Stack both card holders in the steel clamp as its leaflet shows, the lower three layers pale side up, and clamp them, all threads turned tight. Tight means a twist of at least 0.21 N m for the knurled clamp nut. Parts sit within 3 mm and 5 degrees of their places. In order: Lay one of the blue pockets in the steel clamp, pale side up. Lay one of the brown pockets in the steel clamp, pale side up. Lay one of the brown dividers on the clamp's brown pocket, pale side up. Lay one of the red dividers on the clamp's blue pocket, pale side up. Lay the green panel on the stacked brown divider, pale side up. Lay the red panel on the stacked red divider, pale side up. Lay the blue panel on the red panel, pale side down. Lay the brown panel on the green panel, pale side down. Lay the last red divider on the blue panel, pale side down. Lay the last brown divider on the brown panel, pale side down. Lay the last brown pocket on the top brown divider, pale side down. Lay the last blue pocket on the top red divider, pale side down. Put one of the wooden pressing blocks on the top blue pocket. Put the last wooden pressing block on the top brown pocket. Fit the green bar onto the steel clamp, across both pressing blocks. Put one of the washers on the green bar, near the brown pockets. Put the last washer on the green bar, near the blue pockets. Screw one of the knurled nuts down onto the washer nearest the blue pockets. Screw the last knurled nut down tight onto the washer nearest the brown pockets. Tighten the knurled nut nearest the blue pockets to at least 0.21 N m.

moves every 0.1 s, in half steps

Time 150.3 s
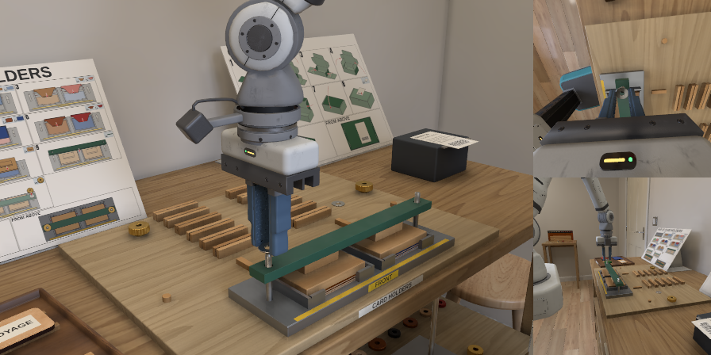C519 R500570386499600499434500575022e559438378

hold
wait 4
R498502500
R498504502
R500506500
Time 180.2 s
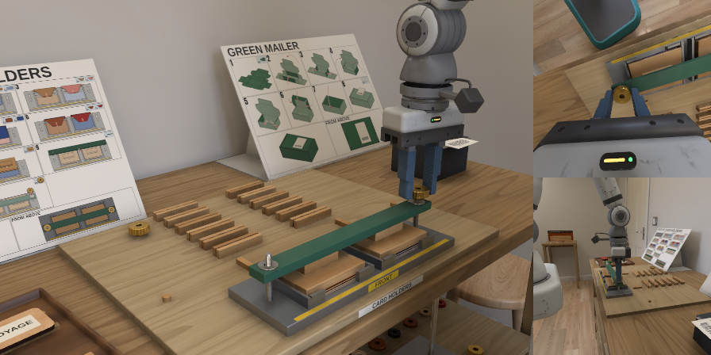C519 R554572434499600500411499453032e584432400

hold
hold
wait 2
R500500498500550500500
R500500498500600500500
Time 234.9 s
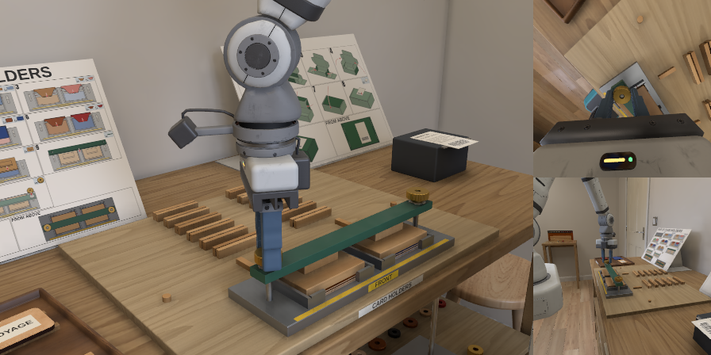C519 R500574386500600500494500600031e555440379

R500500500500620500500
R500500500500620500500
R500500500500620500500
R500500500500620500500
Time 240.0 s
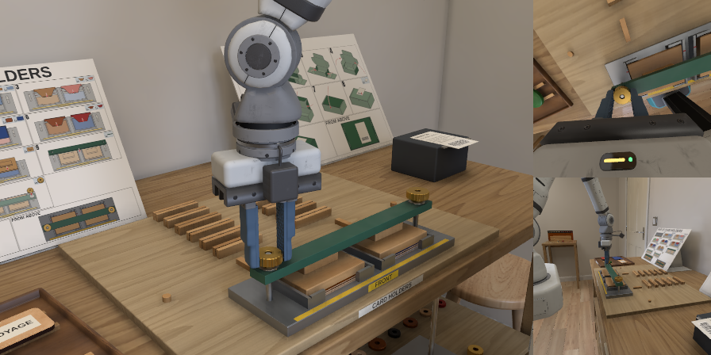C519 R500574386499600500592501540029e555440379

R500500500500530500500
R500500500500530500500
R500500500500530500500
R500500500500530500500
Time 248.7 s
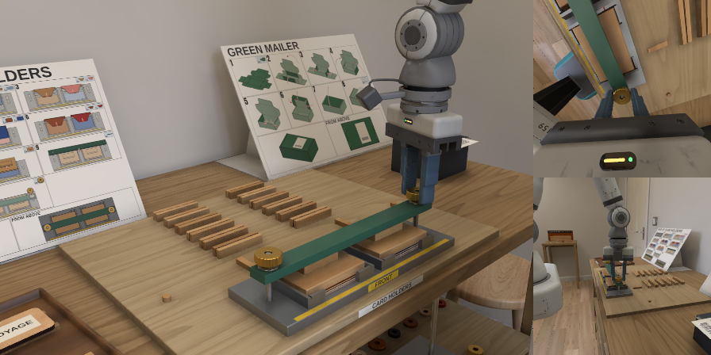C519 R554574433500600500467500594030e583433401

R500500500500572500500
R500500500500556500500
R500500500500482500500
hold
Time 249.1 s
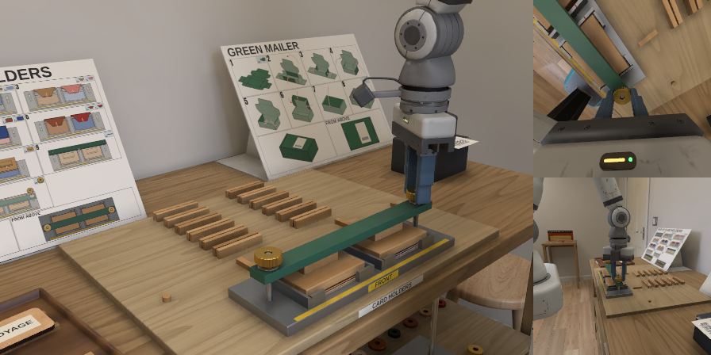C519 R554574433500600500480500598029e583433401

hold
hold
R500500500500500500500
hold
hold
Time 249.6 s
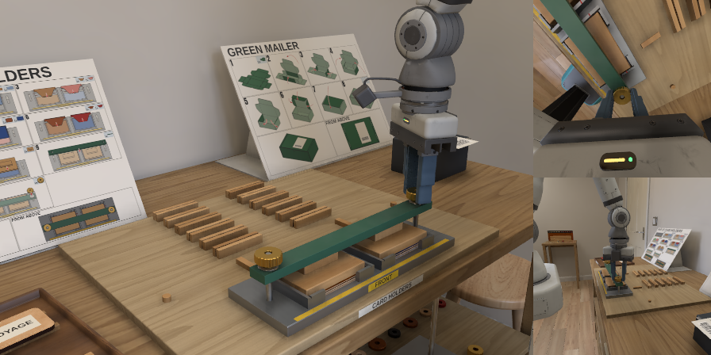C519 R554574433500600500478500598029e583433401

R500500500500502500500
R500500500500510500500
R500500500500520500500
R500500500500526500500
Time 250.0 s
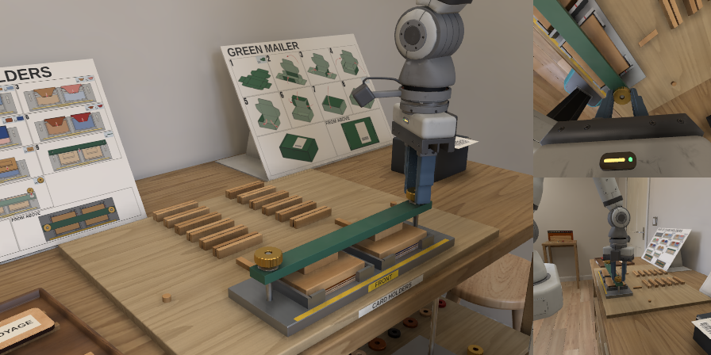C519 R554574433500600500487500599029e583433401

R500500500500526500500
hold
hold
R500500500500504500500
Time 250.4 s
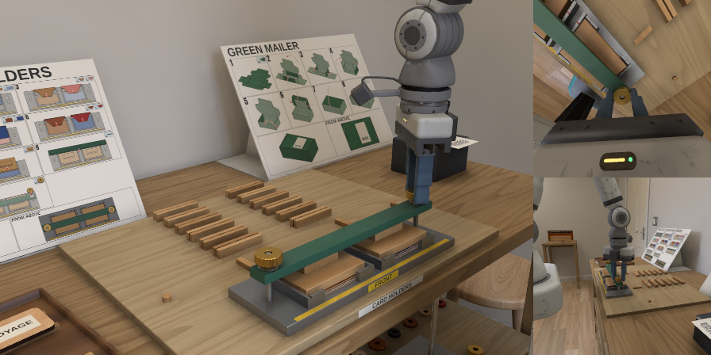C519 R554574433500600500495500600029e583433401

hold
hold
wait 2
R500500500500502500500
R500500500500512500500
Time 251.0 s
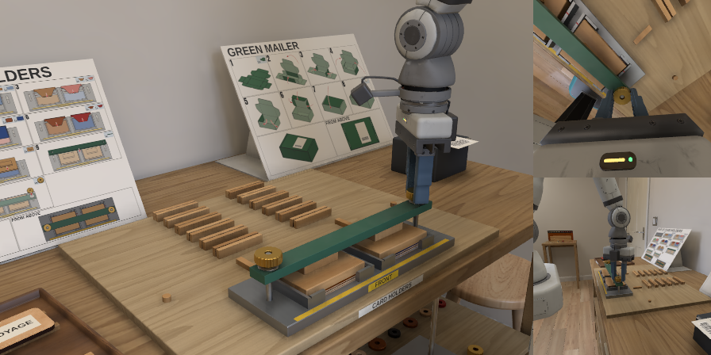C519 R554574433500600500497500600029e583433401

R500500500500522500500
R500500500500528500500
R500500500500530500500
R500500500500530500500
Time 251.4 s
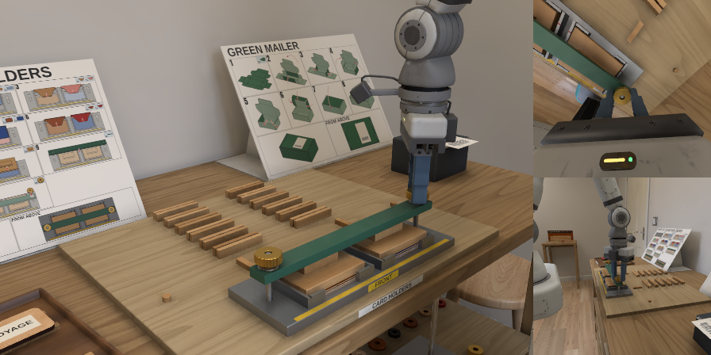C519 R554574434500600500514500599030e583433401

R500500500500528500500
R500500500500518500500
hold
hold
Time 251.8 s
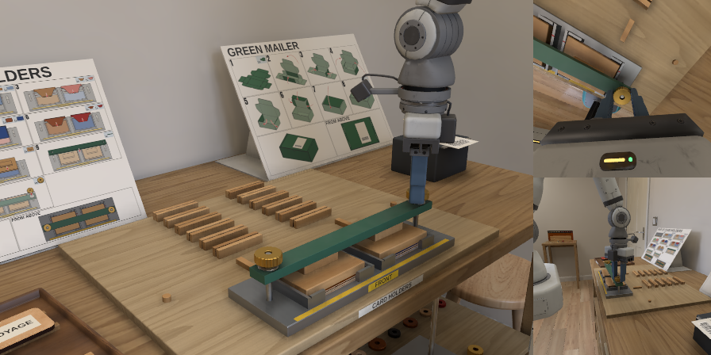C519 R554574434500600500526500597030e583433401

hold
hold
hold
R500500498500500500514
hold
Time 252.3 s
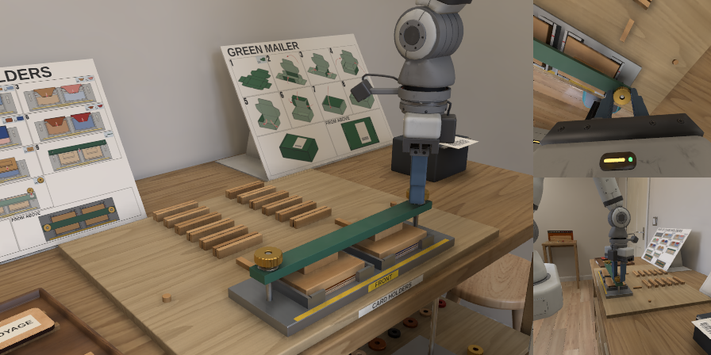C519 R554574434500600500526500597030e583433401

hold
hold
hold
hold
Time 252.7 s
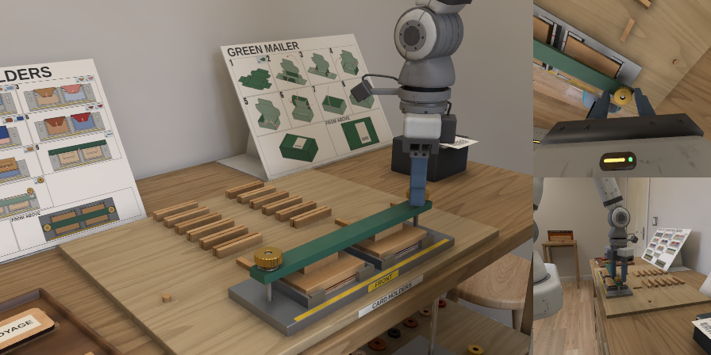C519 R554574433500600500526500597044e583433401

R500496500500500500506
R500490500
R502476502
R502448502
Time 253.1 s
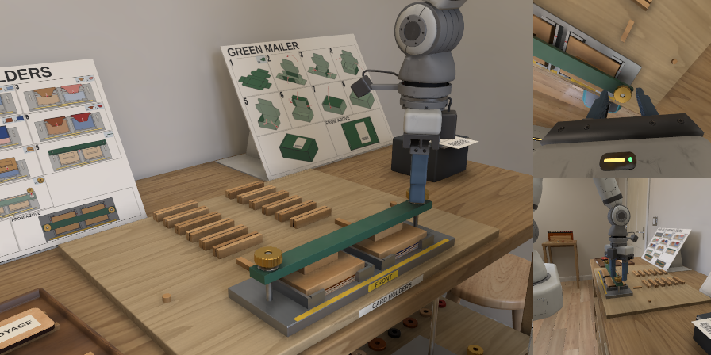C519 R554571433500600500526500597050e585432399

R500422500
R500404500
R500402500
R500412500500502500500
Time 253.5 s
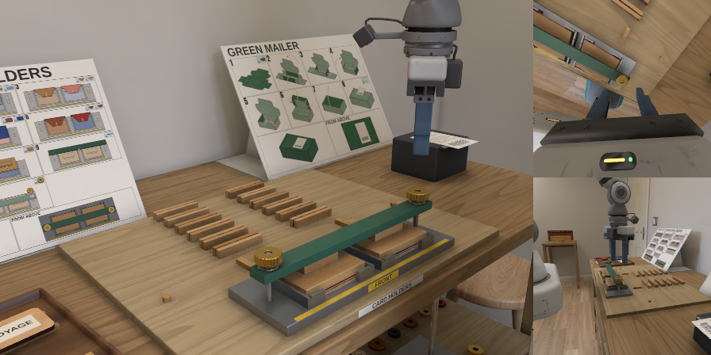C519 R554552433500600500526500597050e597426385

R500430500
R500456502
R500480502
R498494500
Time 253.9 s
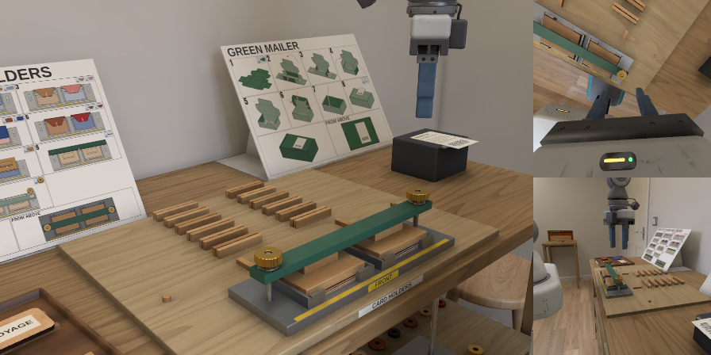C519 R554541433500600500526500596050e603425378

R498498500
hold
hold
hold
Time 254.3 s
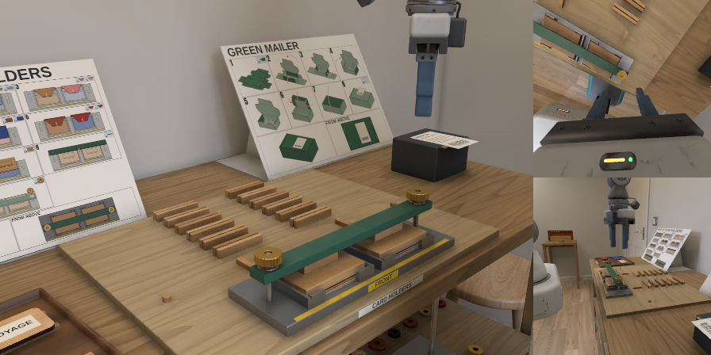C519 R554541433500600500526500596050e603425378

hold
hold
hold
hold
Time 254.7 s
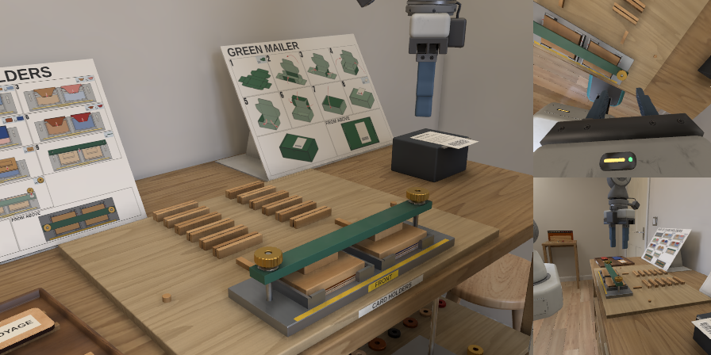C519 R554541433500600500526500596050e603425378

done
